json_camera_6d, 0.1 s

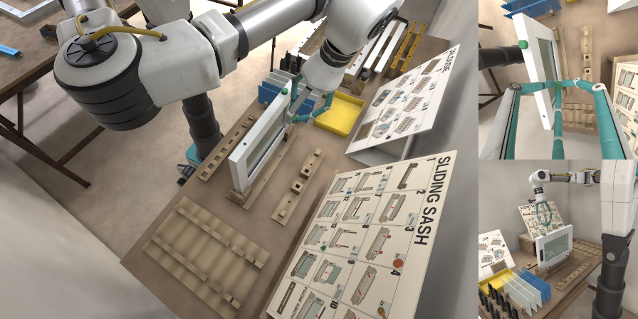R 144 -113 606, -15 38 91, 29 90 -33, 15, tips 0 -13 199, 12 7 199, -12 7 199. Base. Camera 1590, -7 -50 -86
{"arm": {"position": [0.144, -0.113, 0.606], "rotation": [0.945, -0.218, 0.244, 0.293, 0.898, -0.328], "gripper": 0.015, "thumb": [0.000, -0.013, 0.199], "index": [0.012, 0.007, 0.199], "middle": [-0.012, 0.007, 0.199]}, "base": [0.000, 0.000, 0.000]}

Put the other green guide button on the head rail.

{"arm": {"position": [0.087, -0.096, 0.580], "rotation": [0.944, -0.216, 0.250, 0.292, 0.900, -0.324], "gripper": 0.000, "thumb": [0.000, -0.006, 0.196], "index": [0.002, 0.001, 0.196], "middle": [-0.002, 0.001, 0.195]}, "base": [0.000, 0.000, 0.000]}
